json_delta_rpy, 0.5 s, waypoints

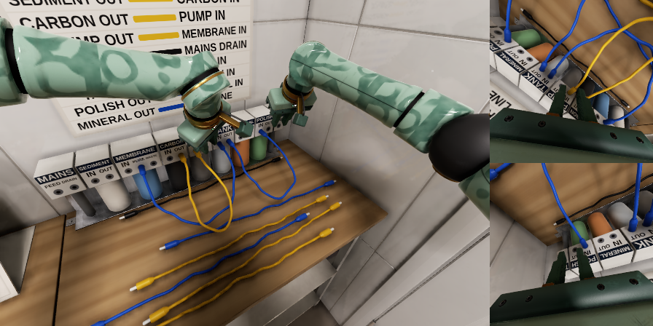R 744 -153 198, 48 10 -87, -20 98 0, 21. L 637 47 200, 48 6 -87, -68 65 -33, 21. Base. Head -5 39. Camera 202 -7 490, 77 -6 -63, -8 -100 0

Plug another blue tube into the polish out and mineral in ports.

{"right": {"position": {"x": -14.5, "y": -29.0, "z": 2.0}, "rotation": {"roll": -0.3, "pitch": 1.3, "yaw": -13.0}}, "left": {"position": {"x": -100.9, "y": 69.5, "z": -3.3}, "rotation": {"roll": 7.2, "pitch": 6.9, "yaw": 33.2}}, "base": {"forward": -0.2, "left": -0.1, "turn_left": 0.0}, "head": {"pan": -0.1, "tilt": 0.1}}
